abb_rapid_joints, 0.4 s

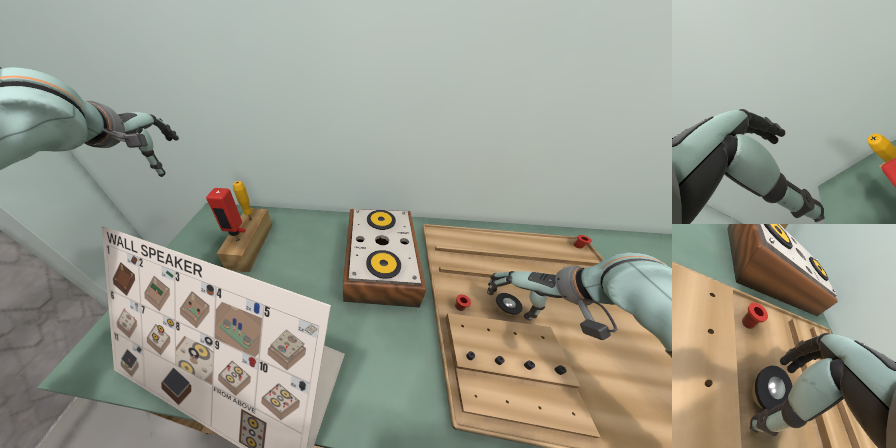R joints 30 60 -11 103 98 -79 2, 527 -307 35, 0 0 -100, 71 70 0, 63, tips 13 1 105, 18 78 105, 3 77 105. L joints 77 99 -48 102 82 -63 65, 610 437 317, 37 7 -93, -91 -18 -38, 81, tips 13 8 104, 18 -86 105, 3 -87 105. Torso joints 163. Base. Head 9 29. Camera 206 14 522, 73 13 -67, 15 -99 -4
T_ROB_R: MoveAbsJ [30.4,59.5,-10.7,102.5,97.5,-79.3,2.0], vmax, fine, tool0;
T_ROB_R: g_MoveTo 63.4;
T_ROB_R: Set_thumb [12.6,1.4,104.7];
T_ROB_R: Set_index [18.0,77.6,105.2];
T_ROB_R: Set_middle [3.3,77.3,105.2];
T_ROB_L: MoveAbsJ [77.0,99.2,-48.5,101.9,82.2,-62.9,65.1], vmax, fine, tool0;
T_ROB_L: g_MoveTo 80.6;
T_ROB_L: Set_thumb [12.9,8.3,103.8];
T_ROB_L: Set_index [18.0,-86.4,104.8];
T_ROB_L: Set_middle [3.4,-86.7,105.0];
Set_torso [162.7];
Set_base [0.0,0.0,0.0];
Set_head [8.7,28.6];

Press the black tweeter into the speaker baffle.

T_ROB_R: MoveAbsJ [30.2,59.2,-10.8,102.3,97.1,-79.0,1.6], vmax, fine, tool0;
T_ROB_R: g_MoveTo 54.1;
T_ROB_R: Set_thumb [12.6,5.5,104.7];
T_ROB_R: Set_index [18.0,71.6,105.2];
T_ROB_R: Set_middle [3.3,72.3,105.2];
T_ROB_L: Set_thumb [13.0,8.3,103.7];
T_ROB_L: Set_index [17.9,-86.6,104.7];
T_ROB_L: Set_middle [3.5,-86.2,104.8];
